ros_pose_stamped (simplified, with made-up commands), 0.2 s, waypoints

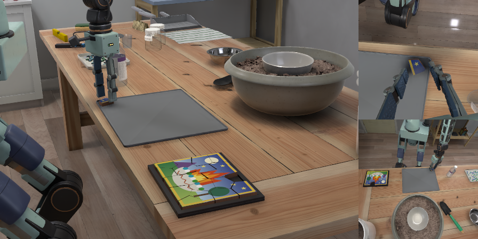R 289 280 39, 0 0 -100, -56 83 0, 53. Base. Camera 359 -1178 510, 9 93 -37, 99 -11 -3
pose: {position: {x: 0.2890, y: 0.2800, z: 0.0388}, orientation: {x: -0.292, y: 0.956, z: -0.002, w: 0.002}}
gripper: {position: 0.0526}
base: {forward: 0.0000, left: 0.0000, turn_left: 0.000}

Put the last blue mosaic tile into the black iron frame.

pose: {position: {x: 0.2899, y: 0.2796, z: 0.0338}, orientation: {x: -0.292, y: 0.956, z: -0.002, w: 0.002}}
gripper: {position: 0.0266}
